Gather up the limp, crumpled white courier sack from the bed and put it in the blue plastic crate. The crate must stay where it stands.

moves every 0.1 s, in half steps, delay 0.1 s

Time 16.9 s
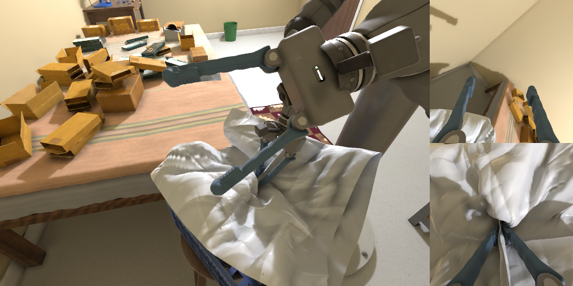C543 R533623340467591474438500578006e573551438 L496539296407531478463433564124e625558282

R498500499500500500540
R498500499500500500540
R498500499500500500528
R500500500
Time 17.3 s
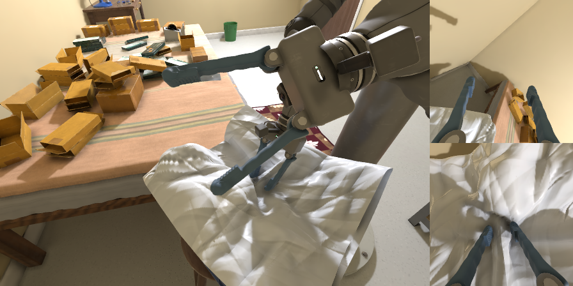C543 R533623340467591474438500578042e573551438 L496539296407531478463433564124e625558282

hold
hold
hold
R502490501
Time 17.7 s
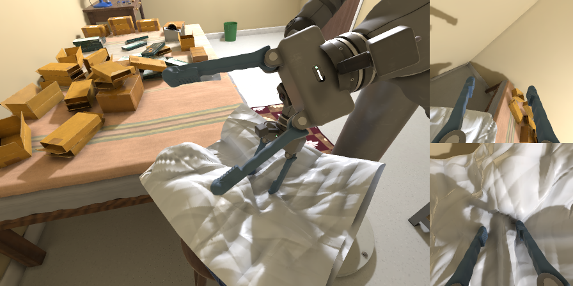C543 R533623340467591474438500578070e573551438 L496539296407531478463433564124e625558282

R506470505
R512442510
R519412515e487494528
R523390519e485490531 L503508505501502496500
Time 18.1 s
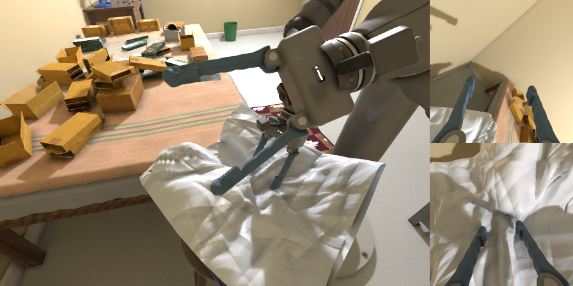C543 R535615342467591474438500578070e573551440 L496539296407531478463433564124e625558282

R524376525e483488530 L510520510502504488500
R518374538e482488534 L519538524504506480500
R508378556e480484546 L529558534504508470500
R492396579497500500506 L536574545506510461500
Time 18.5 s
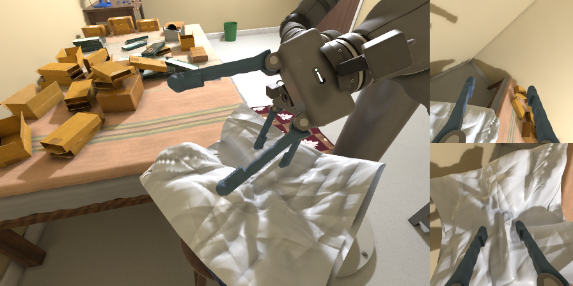C543 R538596347467590474438500578070e570549446 L498544298410539481459435564124e625557281

R478416599493498499500 L542584550506512455500e485504503
R466438614488496498510 L544588554507514454500e481504505
R457454622488494498500 L546590554507514451500e478506508
R451466626488496498505 L546590554507514451500e472506508
